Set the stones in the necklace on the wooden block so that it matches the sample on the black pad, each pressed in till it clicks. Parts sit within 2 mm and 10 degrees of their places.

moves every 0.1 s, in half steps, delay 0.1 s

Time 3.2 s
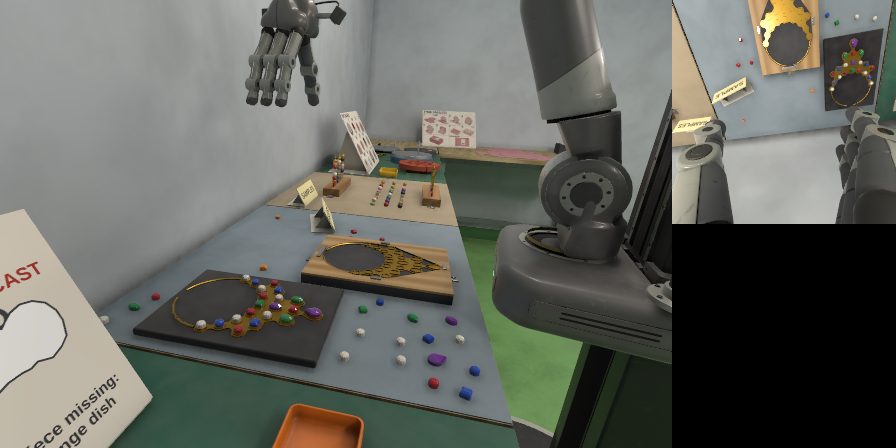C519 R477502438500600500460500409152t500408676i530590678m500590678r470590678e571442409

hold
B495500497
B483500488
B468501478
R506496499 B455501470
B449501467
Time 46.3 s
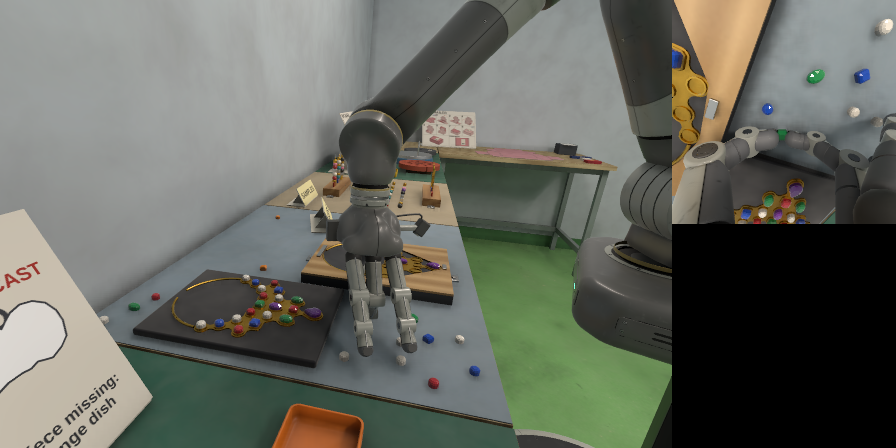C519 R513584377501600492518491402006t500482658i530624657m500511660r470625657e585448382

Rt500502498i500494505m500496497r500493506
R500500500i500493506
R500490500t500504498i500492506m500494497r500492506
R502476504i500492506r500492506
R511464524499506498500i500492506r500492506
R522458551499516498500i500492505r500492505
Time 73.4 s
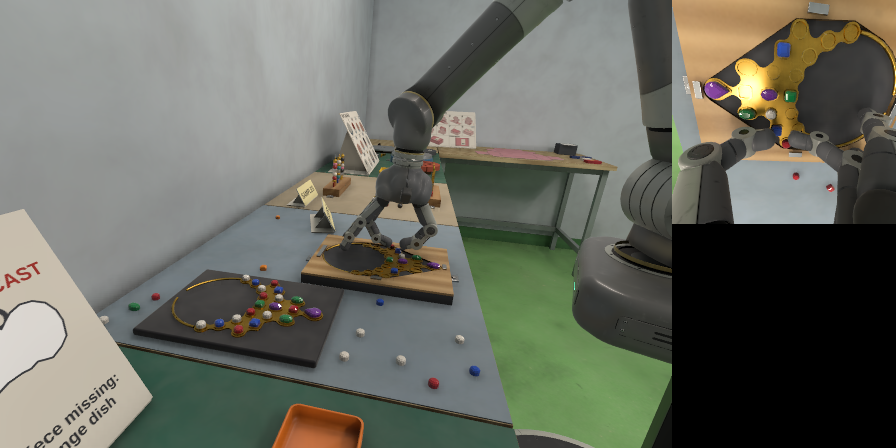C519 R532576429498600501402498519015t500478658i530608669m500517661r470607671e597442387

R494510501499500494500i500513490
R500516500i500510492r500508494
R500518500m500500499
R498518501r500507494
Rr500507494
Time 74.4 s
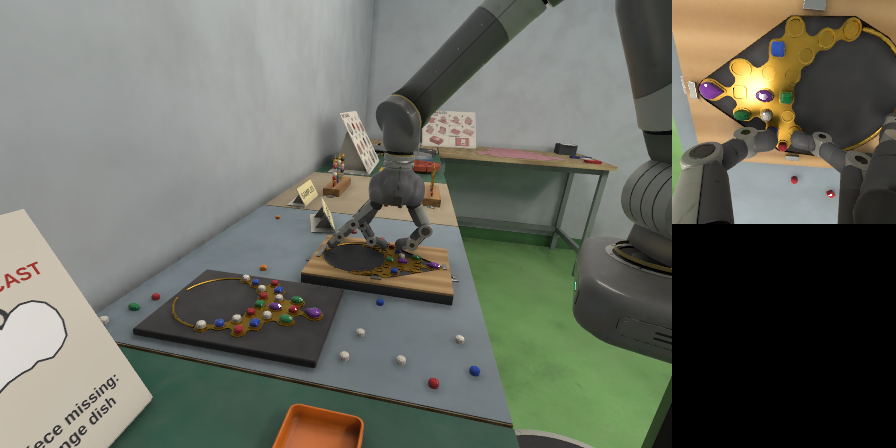C519 R532578429501600500402501519017t500480656i530624658m500520660r470619662e593444388

R500480496t500490504
R498472486499498503500r500503497
R489480459501492506500t500501499
R482492429502488508500t500503498
R478496406502486508500r500503497
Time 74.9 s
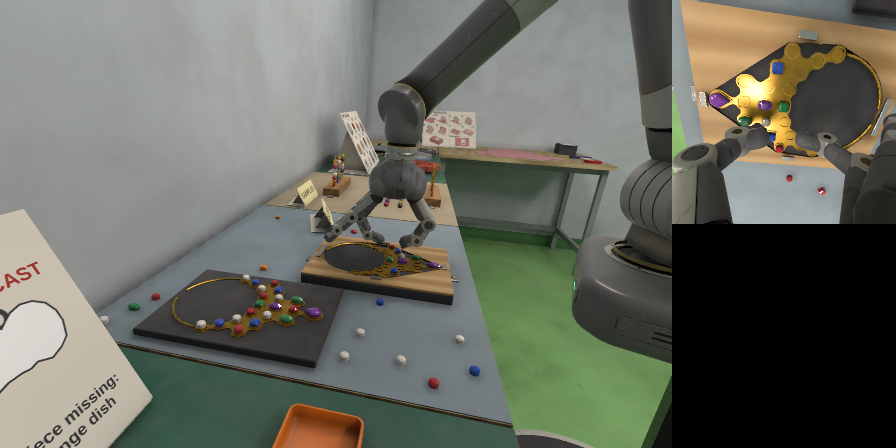C519 R529573420497600500401497513029t500471659i530625657m500524660r470622659e599441385

R475498395502482508500t500502499
R472502389501482511500
R470504390499482512500
R475512401500484509500
R479520419499486507500
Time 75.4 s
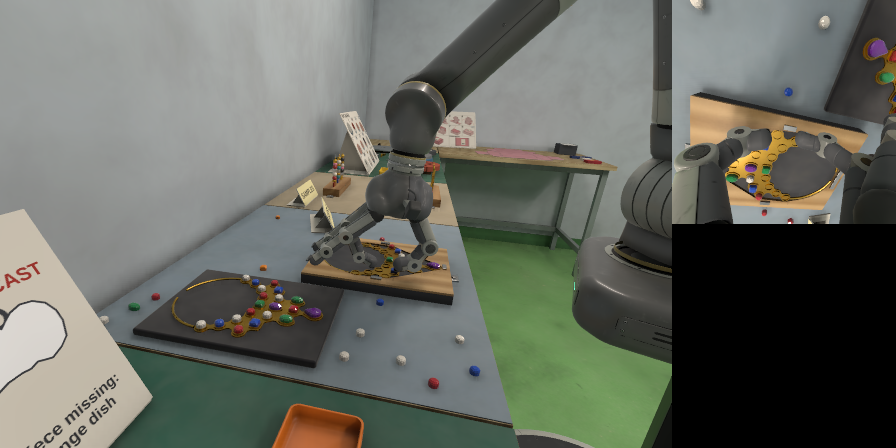C519 R523573393489599500401489498028t500473658i530625657m500524660r470622659e604440380

R490524450498492505500
R497522479
R499512494499498503500
hold
hold
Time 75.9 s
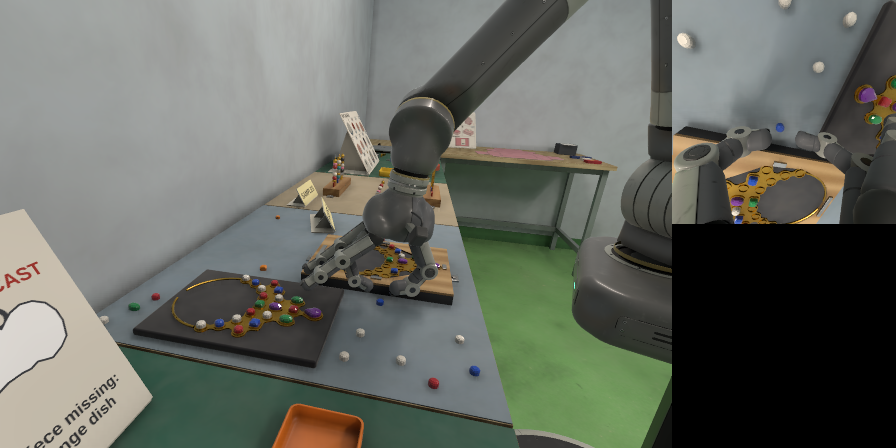C519 R521578383486599500401486493028t500473658i530625657m500524660r470622659e601441377

hold
R500510504t500504500m500496500r500503497
R501520506497502499500m500495500
R502522504t500504500m500495500e483508492
R500520500t500504500m500495500r500503497e487506491
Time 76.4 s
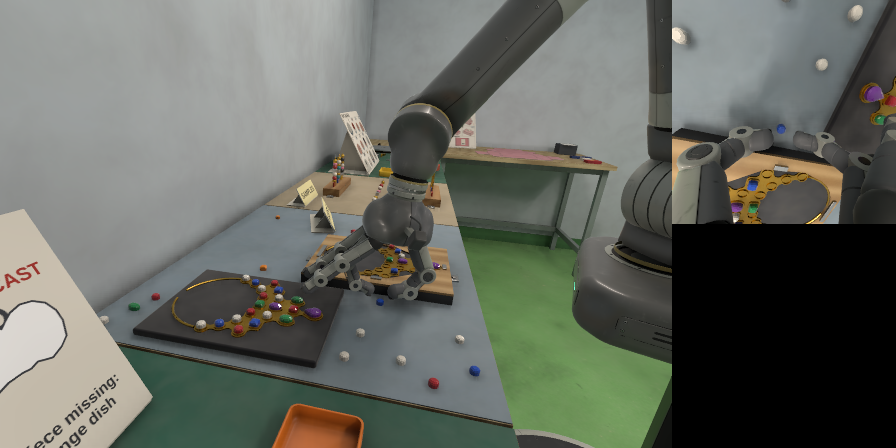C519 R521581384486599499401486494021t500476658i530625657m500521660r470622660e599441378

R499514498m500495500
R501510502t500504500m500495500
R501504502t500504500m500495500
Rt500504500m500495500
Rt500504500m500495500
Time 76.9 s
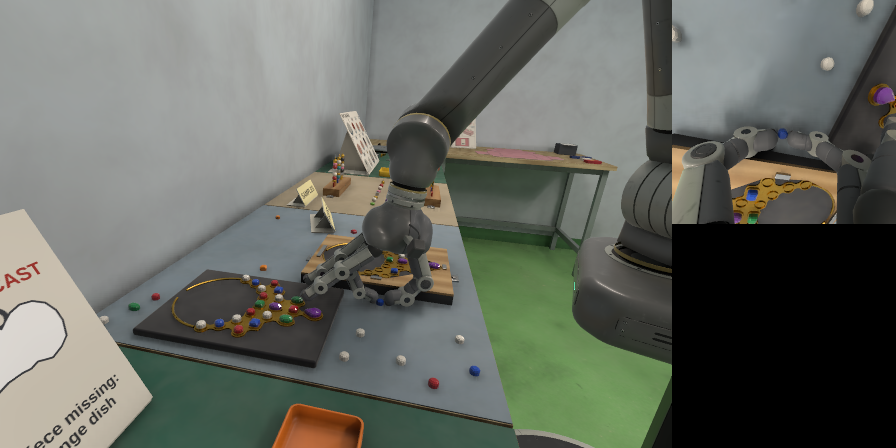C519 R521584384486599498401486494008t500481658i530625657m500513660r470621660e597443376

Rt500504500m500495500
Rt500500499m500499499
Rt500501498i500496504m500496497r500501499
R500500500t500502498i500493506m500495497r500497503
R500490500t500503499i500493506r500494505
R501476502500498500500i500492506r500494505
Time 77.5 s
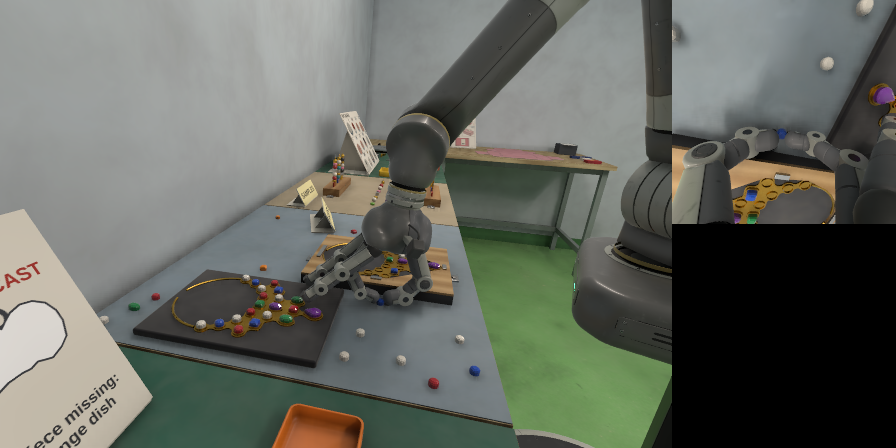C519 R521584384486599498401486494006t500482658i530622660m500511660r470619662e597443376

R499464512500486500500i500492506r500494504
R496458524502472499500t500504498i500492506m500495498r500496503
R491462542501456497500i500492505r500497502
R489472552502442495500i500494504r500495503
R488486559502436495500i500495503r500497502
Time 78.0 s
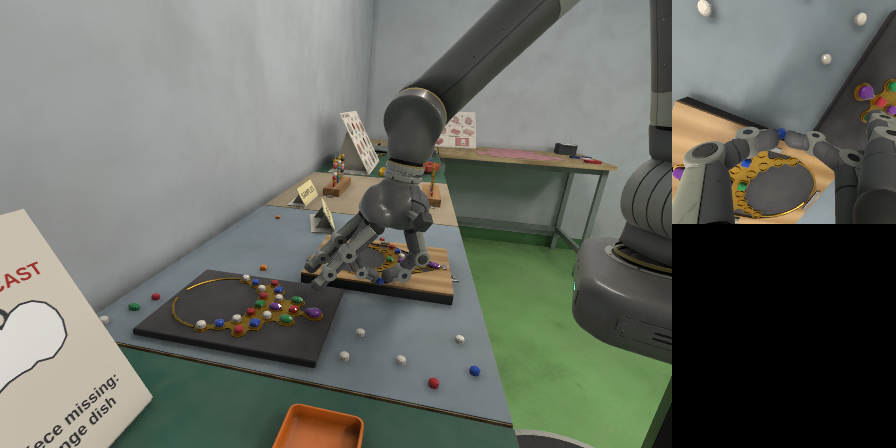C519 R520575389487599496405487473005t500482658i530610669m500511660r470612667e602441380

R490496558502436495500i500495503r500497502
R494502547502448495500r500497502
R495502531503464496500
R497504517502480499500
R498504505
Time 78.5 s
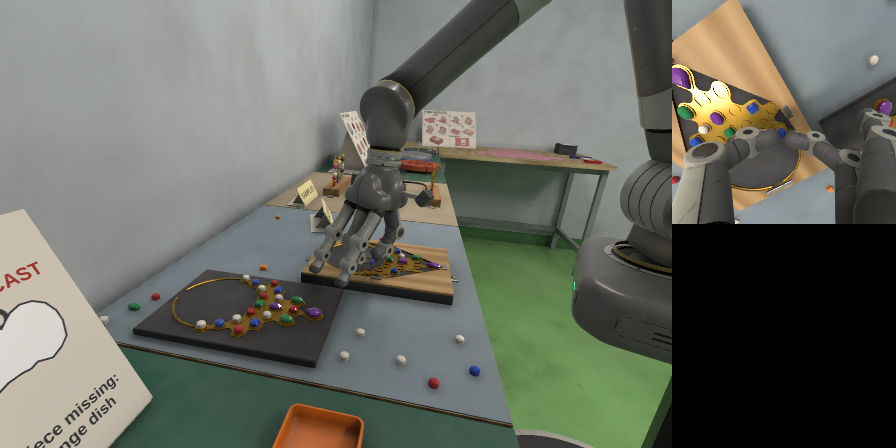C519 R517573403494600493430491429005t500482658i530603673m500511660r470606671e596443386

hold
hold
hold
R498510501
R498520501
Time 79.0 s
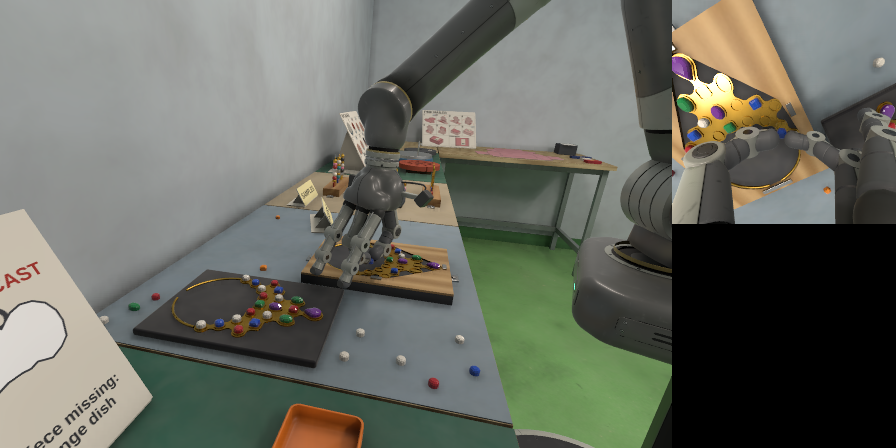C519 R517574403494600493432491427005t500482658i530603673m500511660r470606671e595443386

R500520500
R500514500
R500510500
R500508500
hold
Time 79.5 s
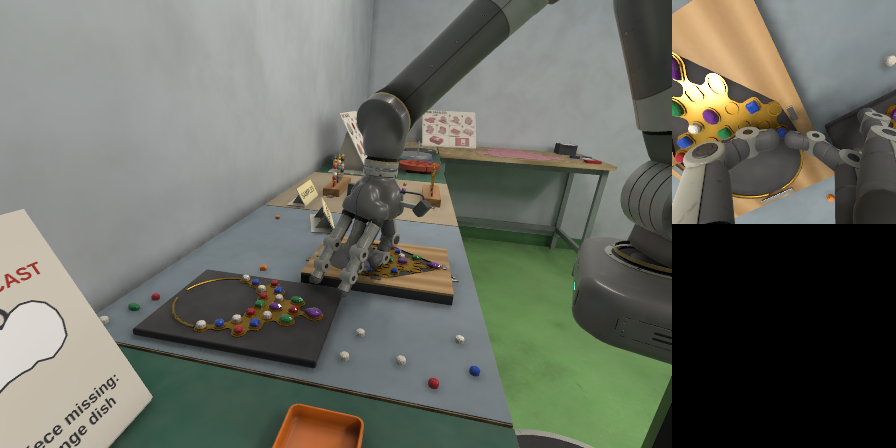C519 R517578403494600493432491427005t500482658i530603673m500511660r470606671e592444387

hold
Rt500502499m500497499
R500500500t500499500m500499500
R500498500t500498500m500502500
Rt500497500m500503500
